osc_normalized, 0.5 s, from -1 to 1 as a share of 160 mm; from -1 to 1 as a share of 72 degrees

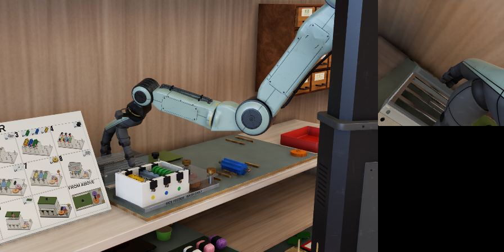R 470 555 82, 0 0 -100, 83 56 0, 115, tips 19 -12 148, 31 123 149, 9 124 150, -13 49 79. Base. Camera -1117 628 579, 95 -18 -24, -19 -98 1

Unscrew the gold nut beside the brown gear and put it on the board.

[0.000, 0.001, 0.076, 0.000, 0.000, 0.000, -1.00, 0.000, 0.000, 0.000, 0.000, 0.000, 0.000, 0.000, 0.000, 0.000, 0.000, 0.000, 0.000, 0.000, 0.000, 0.000]
